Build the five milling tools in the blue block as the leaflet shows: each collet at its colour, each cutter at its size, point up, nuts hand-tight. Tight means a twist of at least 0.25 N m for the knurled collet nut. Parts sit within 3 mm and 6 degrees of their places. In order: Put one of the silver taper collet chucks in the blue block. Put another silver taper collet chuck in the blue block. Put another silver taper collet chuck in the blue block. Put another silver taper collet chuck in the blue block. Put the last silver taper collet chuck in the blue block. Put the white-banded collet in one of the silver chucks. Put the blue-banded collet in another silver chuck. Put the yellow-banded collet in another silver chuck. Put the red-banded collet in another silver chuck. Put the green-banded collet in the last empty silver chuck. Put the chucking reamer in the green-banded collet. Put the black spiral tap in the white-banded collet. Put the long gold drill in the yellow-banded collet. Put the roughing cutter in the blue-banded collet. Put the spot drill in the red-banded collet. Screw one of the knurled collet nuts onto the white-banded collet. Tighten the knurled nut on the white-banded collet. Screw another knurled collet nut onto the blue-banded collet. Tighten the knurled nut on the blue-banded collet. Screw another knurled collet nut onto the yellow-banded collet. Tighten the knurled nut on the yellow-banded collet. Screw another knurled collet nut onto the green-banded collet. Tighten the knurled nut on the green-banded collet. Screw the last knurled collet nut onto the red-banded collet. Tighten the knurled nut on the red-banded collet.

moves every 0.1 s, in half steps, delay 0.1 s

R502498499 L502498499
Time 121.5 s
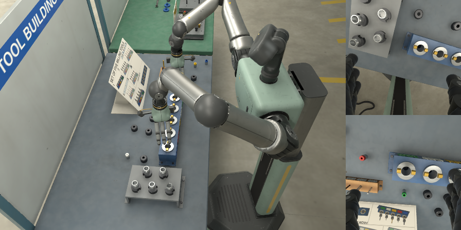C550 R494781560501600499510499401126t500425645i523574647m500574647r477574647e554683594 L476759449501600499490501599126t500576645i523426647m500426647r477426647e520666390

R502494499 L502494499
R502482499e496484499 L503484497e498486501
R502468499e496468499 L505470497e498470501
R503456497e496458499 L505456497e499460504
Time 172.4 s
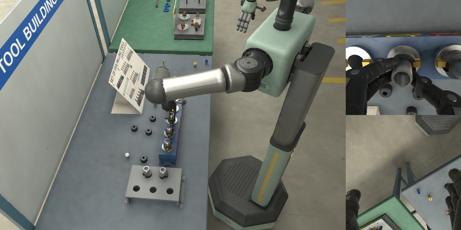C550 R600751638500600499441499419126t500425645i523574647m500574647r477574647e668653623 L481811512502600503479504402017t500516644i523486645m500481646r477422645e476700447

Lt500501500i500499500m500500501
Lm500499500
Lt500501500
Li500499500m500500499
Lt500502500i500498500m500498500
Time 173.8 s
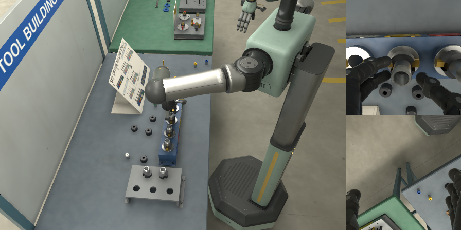C550 R600751638500600499441499419126t500425645i523574647m500574647r477574647e668653623 L481809512502600503479504402037t500528645i523473647m500473647r477399631e476699446

L472452438500504502500
L461470413500506502500e523478421
L457490399498506500500
L458500391498506500500
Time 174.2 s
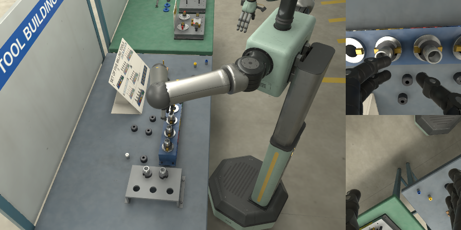C550 R600751638500600499441499419126t500425645i523574647m500574647r477574647e668653623 L474798498501600503476503403037t500528645i523473647m500474647r477398629e481693428

L467500389498506501500
L475498389498508501500
L484500389498508501500
L490500387498508501500
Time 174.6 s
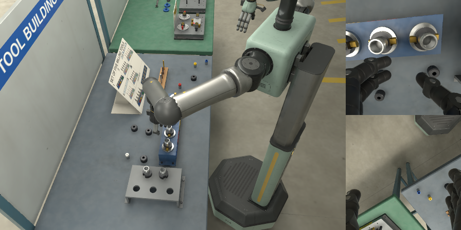C550 R600751638500600499441499419126t500425645i523574647m500574647r477574647e668653623 L468799477502600502471503404037t500528645i523474647m500474647r477398629e488694413

L496500388498508501500
L503500387498506501500
L511500387498506501500
L518498391498506501500
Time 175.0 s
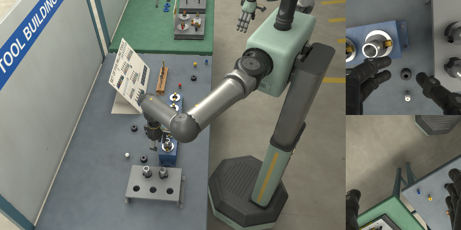C550 R600751637500600499441499419126t500425645i523574647m500574647r477574647e667653623 L467799453501600501466501406037t500528645i523474647m500474647r477398629e502696396

L522498398500504502500e579516445
L522500417500502502500e566512458
L517500438498502501500e546500472
L510498467
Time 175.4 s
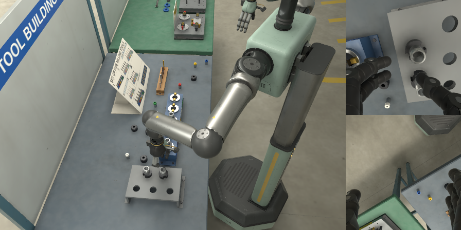C550 R600751637500600499441499419126t500425645i523574647m500574647r477574647e667653623 L472799430500600501463501407037t500528645i523474647m500474647r477398629e521699383

hold
L500498500
hold
L502502499
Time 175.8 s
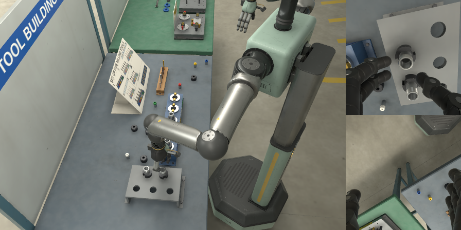C550 R600751638500600499441499419126t500425645i523574647m500574647r477574647e667653623 L472799427500600500462500407037t500528645i523474647m500474647r477398629e522698383

L501514494
L502530492
L501542494
L500544498
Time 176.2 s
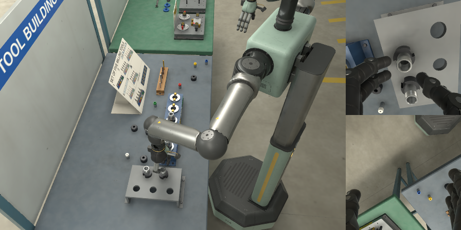C550 R600751637500600499441499419126t500425645i523574647m500574647r477574647e667653623 L472802426500600500462500407037t500528645i523474647m500474647r477398629e521698383

L500536500
L502526499
L504512501
L504504499
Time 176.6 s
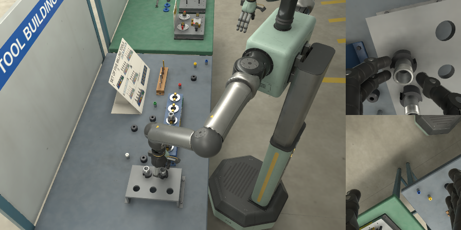C550 R600751638500600499441499419126t500425645i523574647m500574647r477574647e667653623 L472811426500600500462500407037t500528645i523474647m500474647r477398629e517698385

hold
hold
hold
hold
L502498500
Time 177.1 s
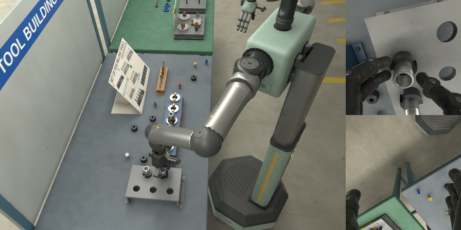C550 R600751637500600499441499419126t500425645i523574647m500574647r477574647e667653623 L472811426500600500462500407037t500528645i523474647m500474647r477398629e517698385

L501498502
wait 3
Lt500497501i500504500m500504500
Lt500494501i500507500m500508500
Lt500491500i500510500m500510500
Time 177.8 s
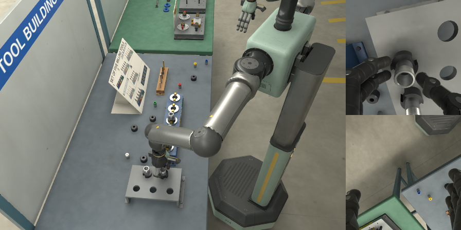C550 R600751637500600499441499419126t500425645i523574647m500574647r477574647e667653623 L472811427500600500462500407036t500528645i523474647m500474647r477398629e517698385

Lt500489500i500512500m500512500
Lt500489500i500506500m500506500
Lt500500499i500506500m500500499
Lt500493497i500504498m500508497r500501501
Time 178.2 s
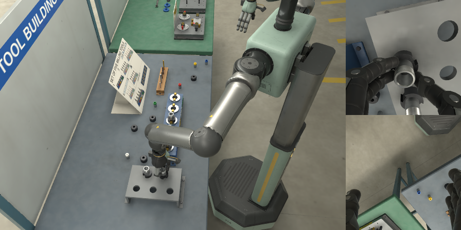C550 R600751637500600499441499419126t500425645i523574647m500574647r477574647e667653623 L472811427500600500462500407020t500520646i523485647m500483648r477398629e517698385

Lt500481491i500514494m500518493r500504503
Lt500471485i500521490m500526489r500506505
Lt500476489i500515493m500521492r500506505
L502482499r500506505
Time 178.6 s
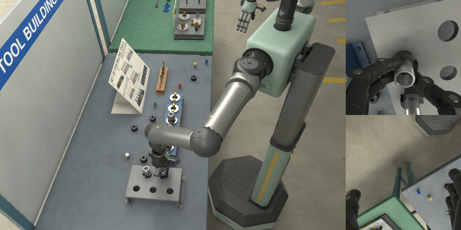C550 R600751637500600499441499419126t500425645i523574647m500574647r477574647e667653623 L472812427500600500462500407017t500519644i523488646m500484647r477403633e517698385

L502456499r500506505
L502426500t500476488i500516492m500522490r500507505
L502398500t500473486i500518491m500525488r500507504
L498392518t500470484i500521490m500527487r500507504
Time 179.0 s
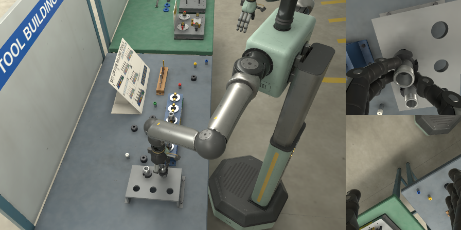C550 R600751637500600499441499419126t500425645i523574647m500574647r477574647e667653623 L472798426500600500462500407017t500518644i523488646m500484647r477410639e523697382

Re498498501 L491410547500504500500t500469483i500522489m500528486r500507504e474478514
L481438580500506498500r500507504e441478533
L476470599500508498500r500507504
L473486611500508500500
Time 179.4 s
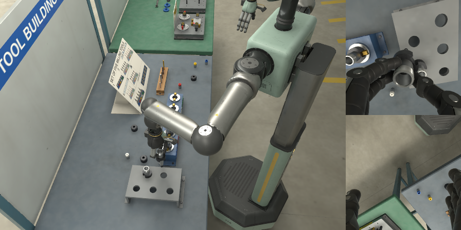C550 R600751637500600499441499419126t500425645i523574647m500574647r477574647e667653623 L469785438500600500460500409016t500518644i523488646m500484647r477417643e517695385

L481494611500508500500
L489494613500510500500
L498496609500512500500
L504496610500510500500
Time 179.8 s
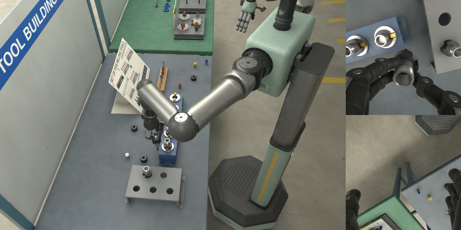C550 R599751638500600499441499419126t500425645i523574647m500574647r477574647e667653623 L464785462500600500453500412016t500518644i523488646m500484647r477421645e500695399

L510496613500510500500e436492585
Re498500501 L514496610502512500500e443478589
Re498500501 L520494612502512500500e448466596
L527494609500512500500e454464606
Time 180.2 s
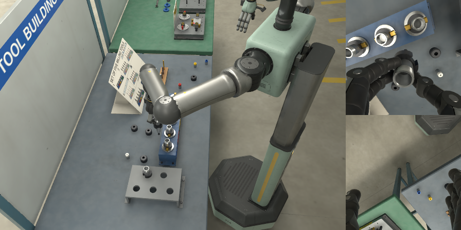C550 R600751638500600499441499419126t500425645i523574647m500574647r477574647e668653623 L466785490500600500445500417016t500518644i523488646m500484647r477421645e483692422

L528494606500512500500e462472606
L532496605502510500500e471474604
L534496607502510500500e478472610
L532496605500512500500e483486611
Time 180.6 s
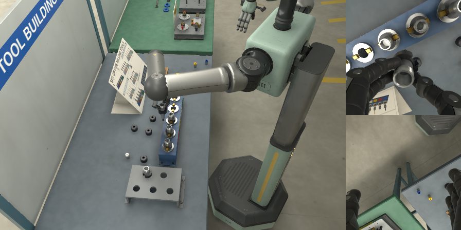C550 R600751638500600499441499419126t500425645i523574647m500574647r477574647e668653623 L472785513500600500438500421016t500518644i523488646m500484647r477421645e476686445

L534494605500512500500e492494611
L534496605502508500500e499498607
L534496607502508499500e505500606
L534494605500508498500
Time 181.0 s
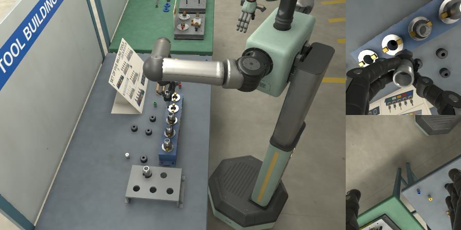C550 R600751638500600499441499419126t500425645i523574647m500574647r477574647e668653623 L479785537500600500433500426016t500518644i523488646m500484647r477421645e476685468

L533496603500508500500
L528496587502506500500
L523496567502504500500t500470484m500529485r500501500
L513494538
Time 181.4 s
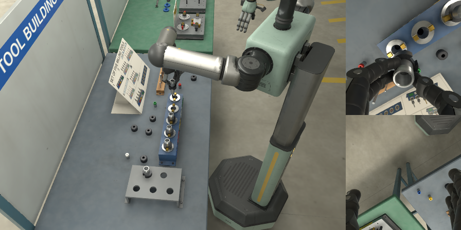C550 R600751638500600499441499419126t500425645i523574647m500574647r477574647e668653623 L484785555501600500430501429016t500518644i523488646m500484647r477421645e479686484

L505494514
hold
hold
L501496496
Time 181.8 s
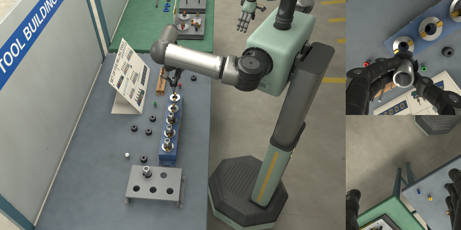C550 R600751638500600499441499419126t500425645i523574647m500574647r477574647e668653623 L485785558500600500429501429016t500518644i523488646m500484647r477422645e480687489

hold
hold
L501494496
L501494494
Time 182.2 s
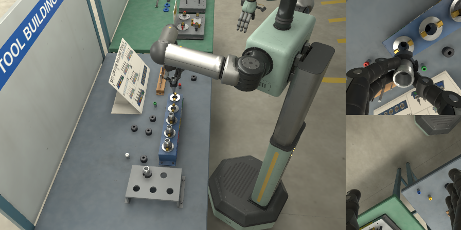C550 R600751638500600499441499419126t500425645i523574647m500574647r477574647e668653623 L485785559500600501429501429016t500518644i523488646m500484647r477422645e480687489

hold
hold
L501496496
L501500496
